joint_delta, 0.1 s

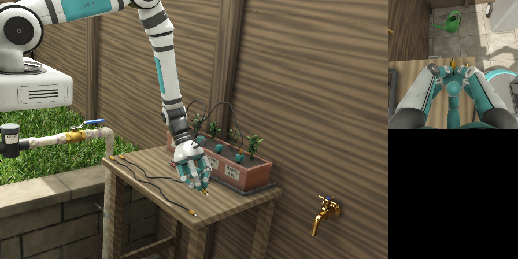R joints 11 63 102 -82 38 -56, 533 -244 879, 1 -62 -79, -52 67 -53, 12, tips 0 -16 147, 14 -2 148, 4 4 140, 13 -17 93, -6 -4 141. Torso joints 865. Camera -270 -1042 1432, 65 69 -31, 75 -66 10

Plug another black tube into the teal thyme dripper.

R503478509525487499501t500507497i488501494m488485485r500500501l518508484
